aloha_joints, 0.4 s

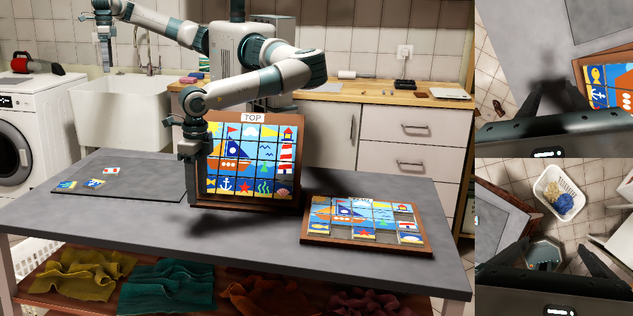R joints 117 53 -96 115 -69 97 -96, 509 -278 301, 0 0 -100, -36 -93 0, 128. L joints 102 75 -112 88 93 -80 -37, 541 607 80, -1 0 -100, -76 -65 1, 60. Torso joints 670. Base. Camera 1040 1654 610, -48 -81 -35, -86 51 0
[1.774, 1.311, -1.953, 1.544, 1.629, -1.392, -0.644, 0.47, 2.035, 0.922, -1.678, 2.012, -1.204, 1.691, -1.674, 1.00, 0.670, 0.000, 0.000, 0.000]

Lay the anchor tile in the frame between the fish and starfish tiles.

[1.743, 1.094, -1.952, 1.515, 1.662, -1.345, -0.499, 0.47, 2.036, 0.922, -1.677, 2.012, -1.203, 1.691, -1.674, 1.00, 0.669, 0.000, 0.000, 0.000]
